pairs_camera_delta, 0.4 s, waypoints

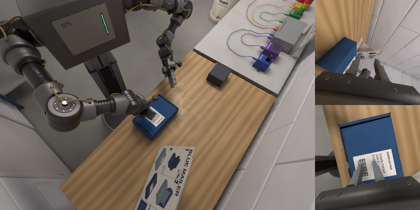R -37 48 916, 28 21 94, 75 56 -35, 28. L 93 -122 917, 21 95 -24, 17 -27 -95, 40. Base. Camera 927, -2 -44 -90

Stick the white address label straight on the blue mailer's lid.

R: position x=-28 y=-2 z=-54 rotation rx=-0.1 ry=-0.1 rz=+0.0 grip=+29 | L: position x=+1 y=+1 z=+0 rotation rx=+0.0 ry=-0.1 rz=+0.0 | base forward=+0 left=+0 turn_left=+0.0
